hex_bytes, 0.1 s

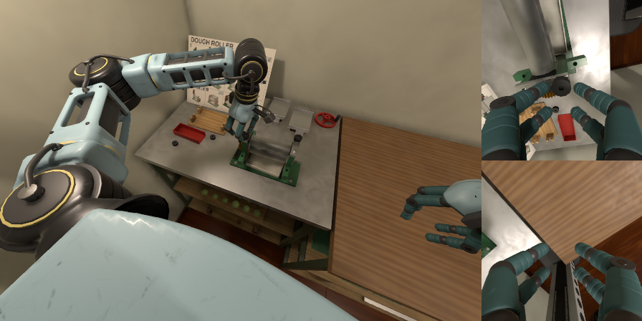R 384 348 81, 0 100 0, 52 0 -86, 32, tips 19 -24 131, 19 24 131, -19 24 131, -19 -25 131. L 1 385 373, -9 99 7, -60 0 -80, 30, tips 19 22 131, 19 -23 131, -19 -20 130, -19 20 130. Base. Head 29 56. Camera 562, 0 83 56, 100 0 0

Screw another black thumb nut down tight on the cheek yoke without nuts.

800800800800800800B698008008008008008008008008008008008008078317FD7AA7FE541B9E80080680D80080080080080080080080C802800800800800800
